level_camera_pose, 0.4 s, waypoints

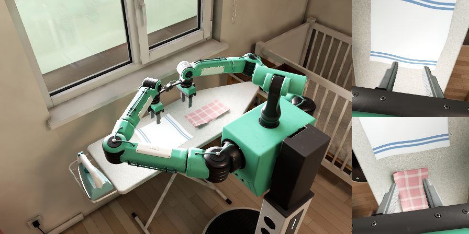R 23 1139 1344, 1 100 0, -58 0 82, 46. L -140 1141 1223, 1 100 0, 57 -1 -82, 46. Base. Camera 1356, -2 68 73, 100 3 0
R506785586501600500442500582046 L465785556501600500557499418046 B500500500

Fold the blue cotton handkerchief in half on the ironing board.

R492784581501600501442500582046 L452784550500600499557499418046
